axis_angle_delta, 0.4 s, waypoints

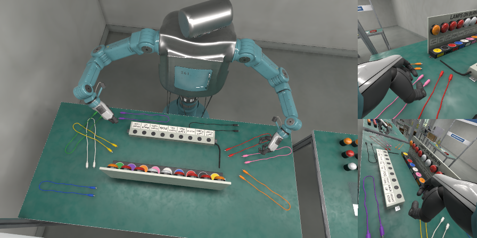R 373 -397 194, -17 20 -97, 76 64 0, 9, tips 17 30 106, 18 64 108, 6 44 74. L 417 417 102, -6 -55 -83, -99 10 0, 9, tips 17 -30 106, 18 -65 107, 6 -43 74. Base. Camera 844 -34 1293, -42 -1 -91, -10 99 3

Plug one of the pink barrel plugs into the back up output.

right position: 0.0 0.0 0.0; gripper: 0.9; thumb: 0.0 0.0 0.0; index: 0.0 0.0 0.0; middle: 0.0 -0.1 0.0
left position: 2.3 0.3 -6.6; rotation: -0.15 -0.01 0.99 23.3; gripper: 0.9; thumb: 0.0 0.0 0.0; index: 0.0 0.0 0.0; middle: 0.0 0.0 0.0
